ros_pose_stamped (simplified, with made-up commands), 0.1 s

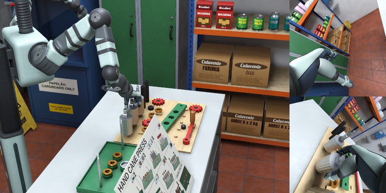R 376 -394 101, 0 0 -100, 92 40 0, 67, tips 13 0 104, 20 79 105, 5 79 105, -8 34 55. L 490 275 246, 0 0 -100, -100 0 0, 81, tips 13 10 103, 18 -89 104, 3 -89 105, -11 -90 102. Base. Camera -357 -1832 1013, 43 77 -47, 87 -50 -3
right_pose: {position: {x: 0.3757, y: -0.3939, z: 0.1008}, orientation: {x: 0.547, y: 0.837, z: 0.002, w: 0.002}}
right_gripper: {position: 0.0667}
right_thumb: {thumb_x: 0.0126, thumb_y: -0.0004, thumb_z: 0.1045}
right_index: {index_x: 0.0198, index_y: 0.0786, index_z: 0.1054}
right_middle: {middle_x: 0.0053, middle_y: 0.0792, middle_z: 0.1053}
right_ring: {ring_x: -0.0082, ring_y: 0.0342, ring_z: 0.0554}
left_pose: {position: {x: 0.4899, y: 0.2750, z: 0.2463}, orientation: {x: 0.707, y: -0.707, z: -0.001, w: 0.001}}
left_gripper: {position: 0.0806}
left_thumb: {thumb_x: 0.0126, thumb_y: 0.0103, thumb_z: 0.1033}
left_index: {index_x: 0.0177, index_y: -0.0890, index_z: 0.1043}
left_middle: {middle_x: 0.0034, middle_y: -0.0895, middle_z: 0.1053}
left_ring: {ring_x: -0.0106, ring_y: -0.0901, ring_z: 0.1021}
base: {forward: 0.0000, left: 0.0000, turn_left: 0.000}

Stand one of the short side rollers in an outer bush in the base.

right_pose: {position: {x: 0.3748, y: -0.3928, z: 0.0935}, orientation: {x: 0.547, y: 0.837, z: 0.002, w: 0.002}}
right_gripper: {position: 0.0665}
right_thumb: {thumb_x: 0.0127, thumb_y: -0.0006, thumb_z: 0.1045}
right_index: {index_x: 0.0197, index_y: 0.0788, index_z: 0.1054}
right_middle: {middle_x: 0.0052, middle_y: 0.0790, middle_z: 0.1053}
right_ring: {ring_x: -0.0082, ring_y: 0.0342, ring_z: 0.0547}
left_pose: {position: {x: 0.4896, y: 0.2753, z: 0.2463}, orientation: {x: 0.707, y: -0.707, z: 0.000, w: 0.001}}
base: {forward: -0.0001, left: -0.0002, turn_left: 0.000}
